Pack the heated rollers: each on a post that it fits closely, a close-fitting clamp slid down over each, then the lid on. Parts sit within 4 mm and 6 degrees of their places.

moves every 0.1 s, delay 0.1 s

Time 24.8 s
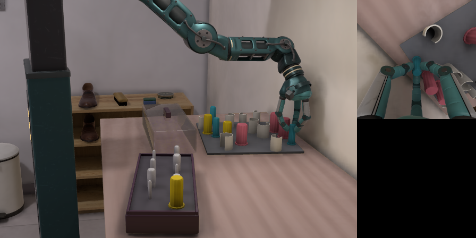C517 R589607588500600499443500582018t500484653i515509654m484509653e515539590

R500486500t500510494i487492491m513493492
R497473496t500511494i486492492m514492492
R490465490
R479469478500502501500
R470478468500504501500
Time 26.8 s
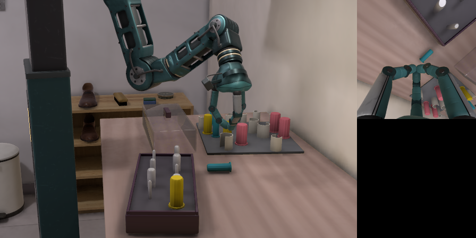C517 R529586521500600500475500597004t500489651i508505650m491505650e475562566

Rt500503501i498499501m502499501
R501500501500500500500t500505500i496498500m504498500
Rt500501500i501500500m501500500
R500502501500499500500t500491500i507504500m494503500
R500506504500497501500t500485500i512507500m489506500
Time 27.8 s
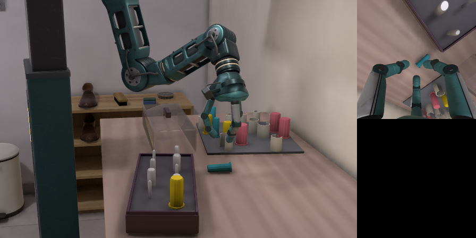C517 R530596528494600500461497592039t500472653i524514652m476514652e471564570

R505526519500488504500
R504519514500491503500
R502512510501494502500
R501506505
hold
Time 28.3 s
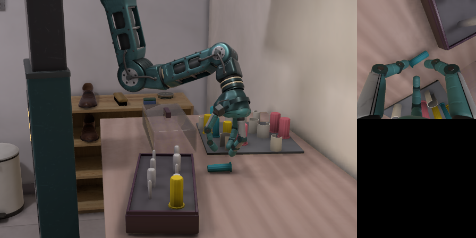C517 R532607536487599499446494584040t500472653i524514653m476514652e469564573

hold
Rt500499500i504502500m499501500
Ri506504501
Ri507504502
Ri507504502
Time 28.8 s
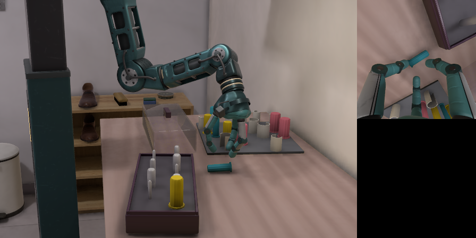C517 R532607536488599500446494584045t500471653i529517653m475515652e469564573

Ri507504501
hold
Ri505503500
Ri505503500
Ri505503500
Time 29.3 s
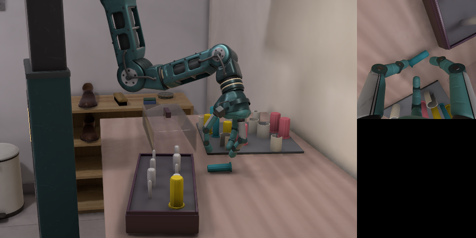C517 R532607536488599500446494584051t500471653i537522654m475515652e469564573

Ri505503500
Ri505503499
Ri505503499
Ri505503499
R500502500i505503499
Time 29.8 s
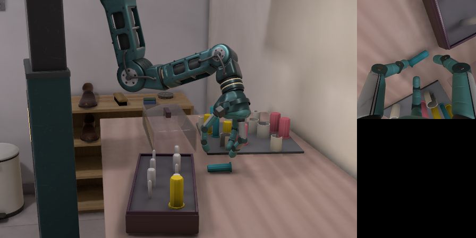C517 R532607536488599500446494584057t500471653i545526654m475515652e469564573

R500505500i505503499
R499509500500499500500i505503499
R499513500
R499516501500499500500
R499518501
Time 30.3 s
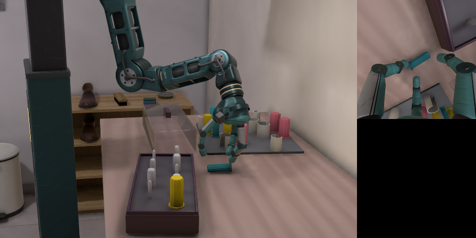C517 R531612536488599500445494583061t500471653i551529653m475515652e467564573

R498517500
R499515500
R499510500
R500506500
hold
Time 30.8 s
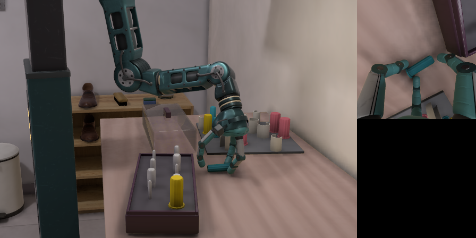C517 R531619536488599500445493583062t500471653i551529652m475515652e466565574

hold
R500500500
hold
Rt500504501m503498501
Rt500505501
Rt500505500m503498500
Rt500505500m505497499
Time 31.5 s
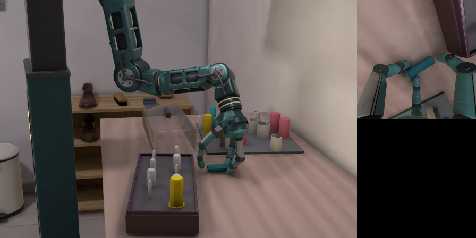C517 R531619536488599499445494583057t500475654i551529652m477513653e466565574

Rt500505500m505497499
Rt500506500m505497499
Rt500507499m505497499
Rt500507498m505497499
Rt500507499
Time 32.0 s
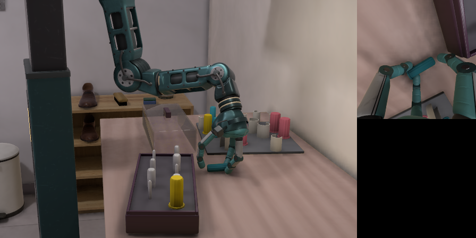C517 R531619536488599499445494583049t500482653i551529652m482511652e466565574

hold
Rm506497498
hold
hold
R500495500
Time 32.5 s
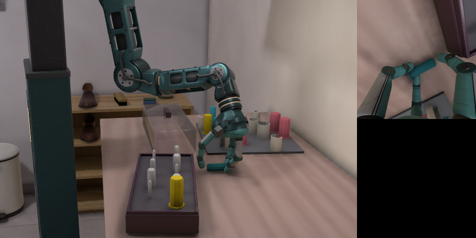C517 R531619536488599499445494583048t500484654i551529652m481511653e466565574

R500489500
R500481500
R501477500500502500500
R504484500502508500500
R507494499504513501500
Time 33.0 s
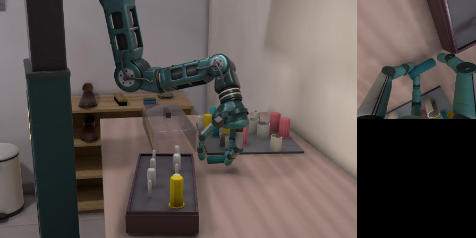C517 R531611536488599500447494584048t500484654i551529652m481511653e468564573

R508500498504516502500
R508501498504517501500
R508501499503517501500
R508500499502517501500
R508500500501516501500
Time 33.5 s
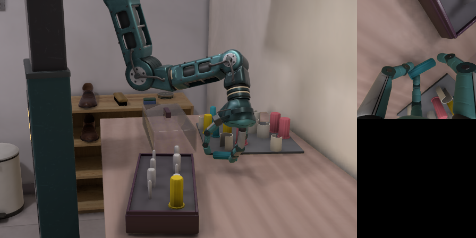C517 R535611536488599511475487596048t500484654i551529652m481511653e478562569

R507501500501516501500
R508501499500517501500
R508500499500517501500
R507500500499517501500
R507500500499517501500
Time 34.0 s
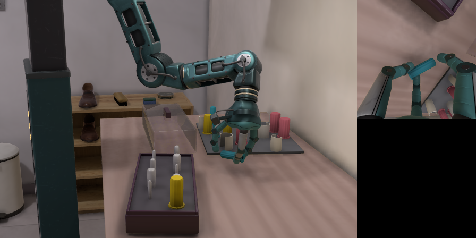C517 R540611536490598515506486599048t500484654i551529652m481511653e485559567

R507500500498517501500
R508500499497517501500
R508501500497516501500
R507501500497515501500
R506504500497513501500
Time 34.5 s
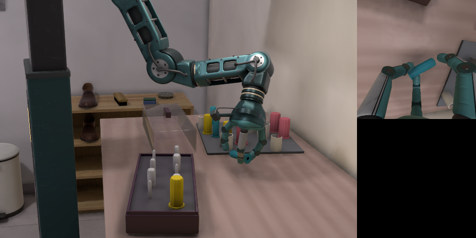C517 R544612536493599513537490593048t500484654i551529652m481511653e492555565

R504508500497510501500
R502510500
R501510500
R500506500500500500500
hold
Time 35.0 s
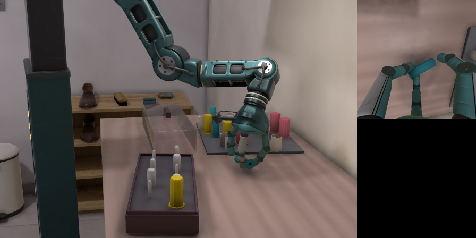C517 R545616536493599510547494588048t500484654i551529652m481511653e495554565

R500500500
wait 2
R500503500
R500505500
R500506500
R500505500
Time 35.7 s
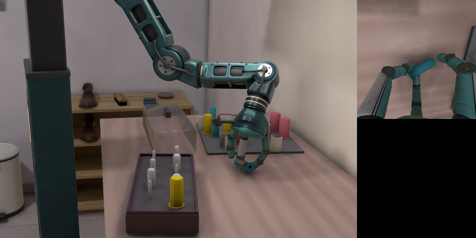C517 R545618536493599510547494588048t500484654i551529652m481511653e495554565

R500503500
R500502500
hold
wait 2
Rt500496499m497502499
hold
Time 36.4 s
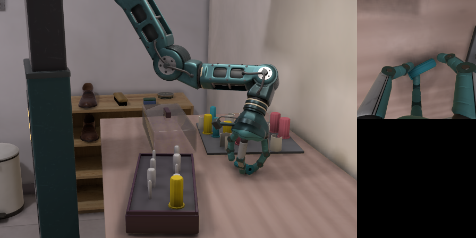C517 R545619536493599510547494588048t500484654i551529652m481511653e495554565

Rt500496499
Rt500496499m496503500
Rt500496499
Rt500496499
Rt500494500
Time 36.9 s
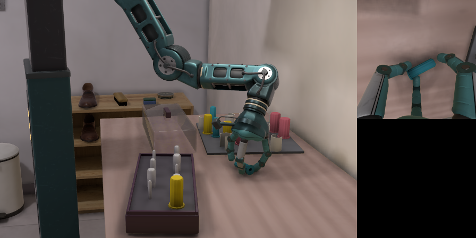C517 R545619536493599510547494588056t500477652i551529652m476514653e495554565

Rt500494500
hold
hold
hold
hold
R500498500
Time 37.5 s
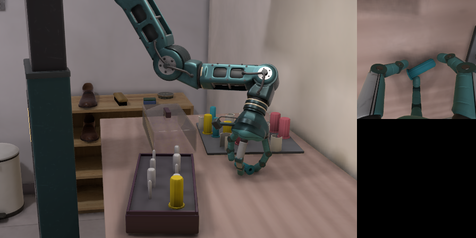C517 R545619536493599510547494588061t500471652i551529652m475514653e495554565

R500495500
R500490500
R501486499
R501482499
R501480499
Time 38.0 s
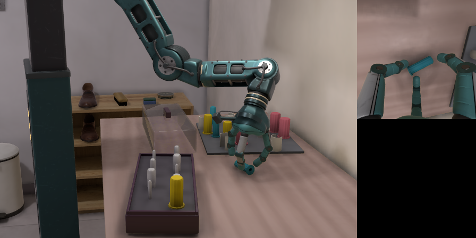C517 R546613535493599510547494588061t500471652i551529652m475514653e495554565

R500481499
R500484499
R500489500
R500493500
R500497500
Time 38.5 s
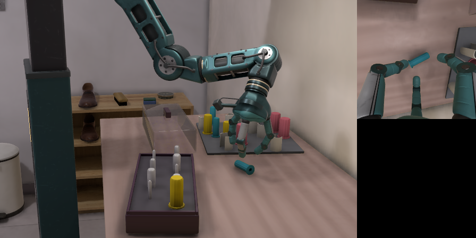C517 R546606535493599510547494588061t500471652i551529652m475514653e495554565

hold
hold
R500500501499499500500t500501500i495497500m501500500
R500500502497498500500i490494500
R499500503494495499500i490494500
R498500505492492499500i490494500
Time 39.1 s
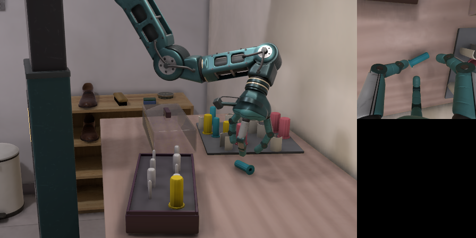C517 R546606535493600507545497589056t500472652i545526652m475514653e494555566

R498501507490490500500i490494500
R498501507489489499500i490494500
R498501506489488499500i490494500
R497501506489488499500i489494500
R497501506490488499500t500503499i498499499m504498498
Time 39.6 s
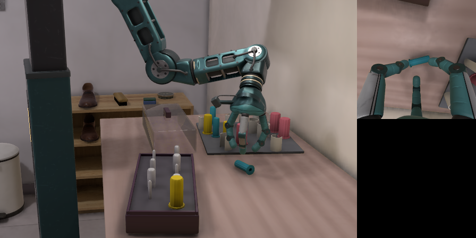C517 R545606538496599487527514595045t500472652i531518653m476514653e486559573

R498502507490488499500t500500501i499499500m500500499
R498502507490487499500t500499500i499499500m501500500
R498501506490487499500t500503499i493496498m504498499
R497501506490487499500t500499500i499499500m499501501
R497501506490487499500i498499501
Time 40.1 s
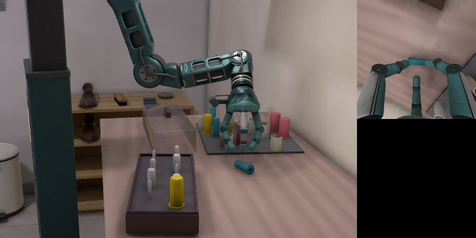C517 R544606541503595468504532595036t500474652i525514652m478512651e475563578

R497502506490487499500t500498501i500500501
R498502505491487499500
R498501505491487499500
R498501506491487499500
R497502506491487499500
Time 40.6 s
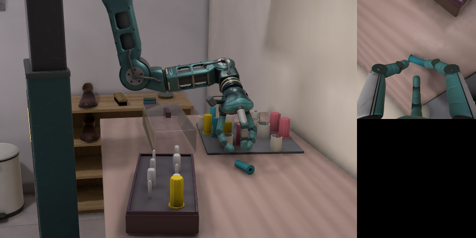C517 R543607543515587454483548586039t500472653i524514652m476514652e464565579

R497502505491487500500
R497501504492487500500
R498501504493489499500
R499501503495492499500
R499501501497496500500
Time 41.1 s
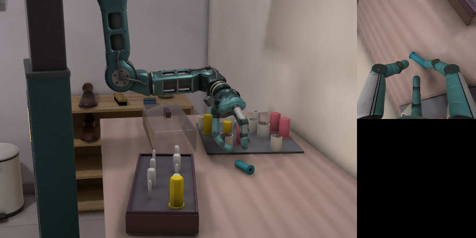C517 R542607546527580446465561572039t500472653i524514652m476514652e455566578

R500500500499498500500
hold
hold
hold
Rt500497500i501501500m499501500
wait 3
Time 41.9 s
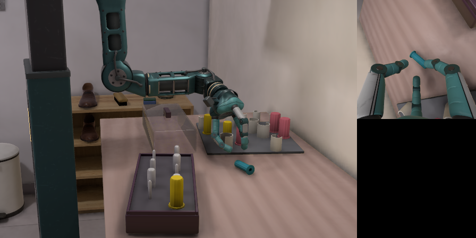C517 R542607546529579445464562570043t500469653i525515652m475514652e454566578

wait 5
R500502500
R500505499
R501508498
R502511496
R502514495
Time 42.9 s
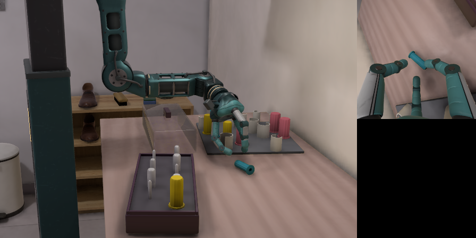C517 R542610545529579445463562570043t500469653i525515652m475514652e455566578

R502516495
R502515496
R502513497
R501509497
R501506498
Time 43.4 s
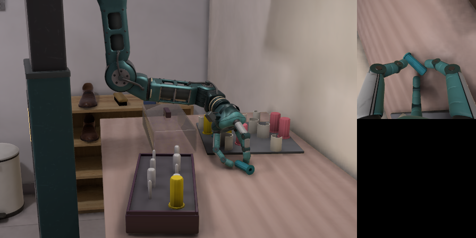C517 R543618543529579445464562570043t500469653i525515652m475514652e457566578

hold
hold
Ri497498501m503498501
hold
hold
Ri500500501m500500501
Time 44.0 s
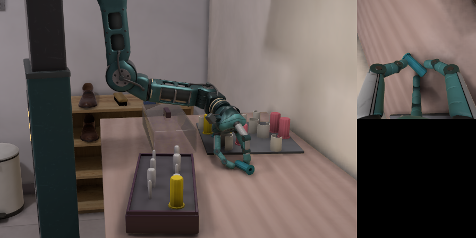C517 R543618543529579445464562570039t500469653i522513653m478513653e457565578

Ri502500501m497501501
Ri502500501m496501501
Ri503500502m496501501
hold
hold
Ri497498501m503498501
Ri493496497
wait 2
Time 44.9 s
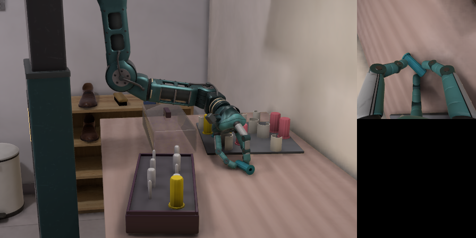C517 R543618543529579445464562570032t500469653i517510652m480511654e457565578

Ri498499499
Ri497499499
Ri496498499
Ri496498498
Ri496498498
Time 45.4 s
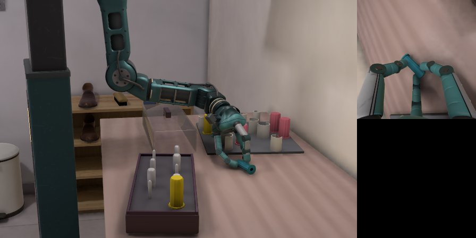C517 R543618543529579445464562570031t500469653i515508651m480511654e457565578

hold
hold
R500500499
R500496500i496498498
R500491500i496498498
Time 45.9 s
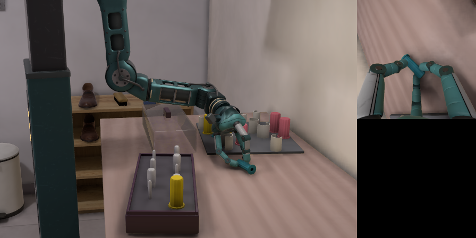C517 R543618543529579445464562570031t500469653i514508650m479512655e457566578

R501481500i497499499m502498499
R501474499501502501500i498500499m503498498
R500479499505506503500i498500499m503497498
R501487498509509504500i498500500m503497499
R501492498512510504500i498500499m502497499
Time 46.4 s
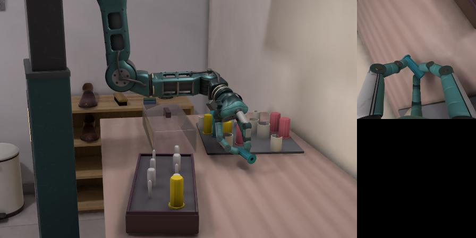C517 R543608542522583449467555577030t500469653i513508650m479512654e459565579

R502494498512511505500i497500499m502497499
R501495498512510505500
R500495497513510505500
R500496497513510504500
R501496497513510504500
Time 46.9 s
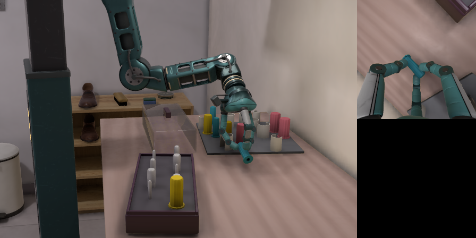C517 R543606541506595468479533592030t500469653i513508650m479512654e470564578

R501496497513509504500
R501496497513509503500
R500497497514509503500
R499497497514508503500
R500497497514508503500
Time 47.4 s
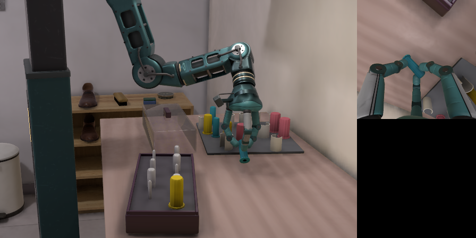C517 R543604541496600493494507600030t500469653i513508650m479512654e480561573

R500498497514508502500
R500498497515507501500
R499498497515507501500
R499498497515507501500
R499499496515506500500
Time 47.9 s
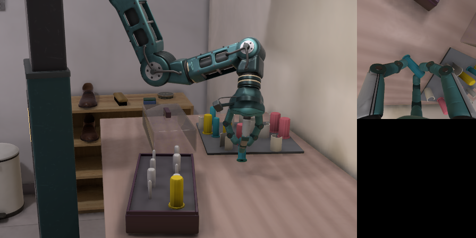C517 R543603540494597522508479597030t500469653i513508650m479512654e487558566

R499500496516506499500
R500500497516506498500
R499500497515505498500
R499500497515505497500
R499500497516505497500
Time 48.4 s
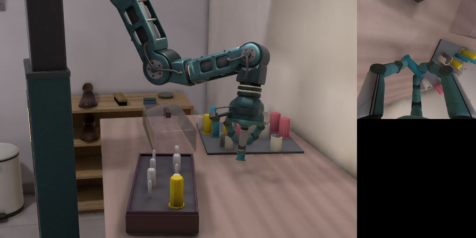C517 R542603539500587549516451586030t500469653i513508650m479512654e489556558

R499501497516504496500
R499502497515503495500
R498502497515504494500
R499502497514504494500
R499504497514503493500
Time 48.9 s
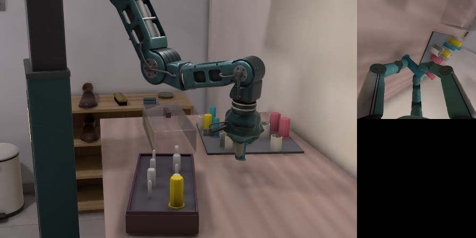C517 R542603538512568572517427567030t500469653i513508650m479512654e488554550

R499509497511502494500
R499513498508501495500
R500513500
R500510500501501499500
R500506500
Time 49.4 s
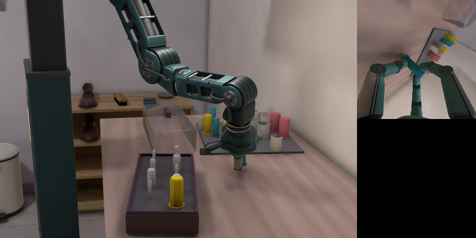C517 R542609538518557580512418556030t500469653i513508650m479512654e487553547

hold
hold
hold
R500503500
R500505501
R500505500
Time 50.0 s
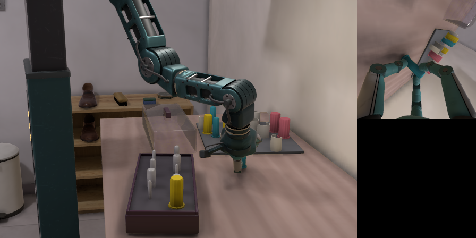C517 R542610538518557580512418556030t500469653i513508650m479512654e487553547

R500505500
R500504500
hold
hold
Ri503502500m496502500
